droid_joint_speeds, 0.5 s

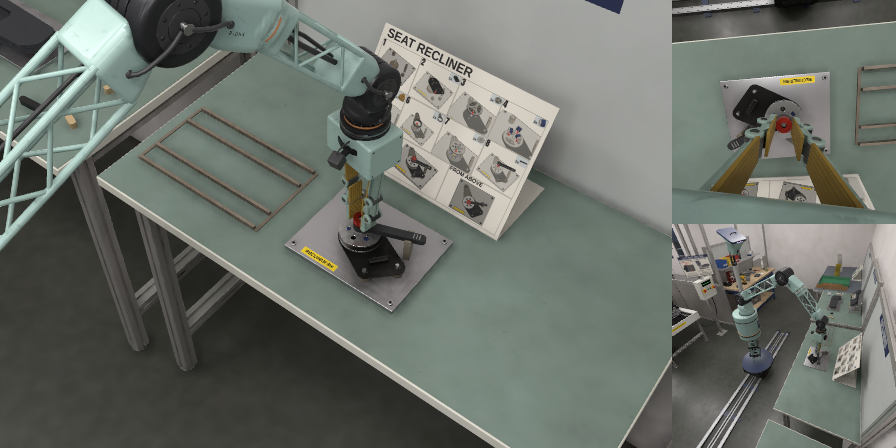R joints 40 57 80 0 43 2, 736 -592 985, 0 0 -100, 66 75 0, 31. Torso joints 294. Base. Camera -339 -709 2242, 63 10 -77, 16 -99 0

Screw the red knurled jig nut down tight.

[0.00, 0.00, 0.00, 0.02, 0.00, 1.54, 0.89, 0.000, 0.000, 0.000, 0.000]
